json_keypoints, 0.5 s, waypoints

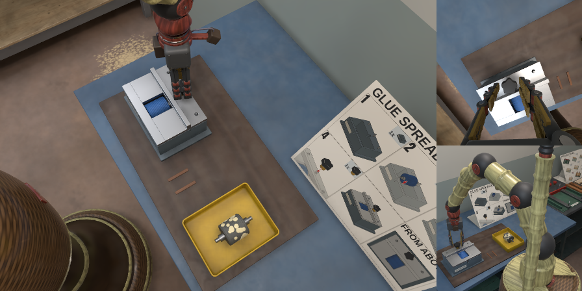R 623 -53 135, 0 0 -100, -63 -78 0, 49. Camera 328 -405 832, 31 22 -92, 66 -75 4
{"arm": {"points": [622.8, -52.9, 255.1, 644.3, -26.0, 135.1, 600.7, -79.4, 135.1]}}

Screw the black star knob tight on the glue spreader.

{"arm": {"points": [622.4, -52.4, 254.7, 632.0, -32.4, 134.6, 611.7, -72.5, 134.8]}}
